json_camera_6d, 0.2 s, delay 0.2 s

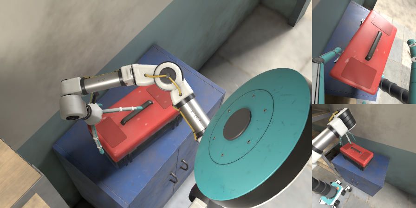R -177 65 1702, 41 17 90, 64 65 -42, 175, tips 0 -89 199, 120 69 177, -120 69 177. Base. Camera 2670, 0 -46 -89
{"arm": {"position": [-0.177, 0.065, 1.702], "rotation": [0.650, -0.744, -0.155, 0.640, 0.646, -0.416], "gripper": 0.175, "thumb": [0.000, -0.089, 0.199], "index": [0.120, 0.069, 0.177], "middle": [-0.120, 0.069, 0.177]}, "base": [0.000, 0.000, 0.000]}

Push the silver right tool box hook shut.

{"arm": {"position": [-0.233, 0.110, 1.713], "rotation": [0.612, -0.661, -0.435, 0.564, 0.750, -0.346], "gripper": 0.175, "thumb": [0.000, -0.090, 0.199], "index": [0.120, 0.069, 0.177], "middle": [-0.120, 0.069, 0.177]}, "base": [0.000, 0.000, 0.000]}
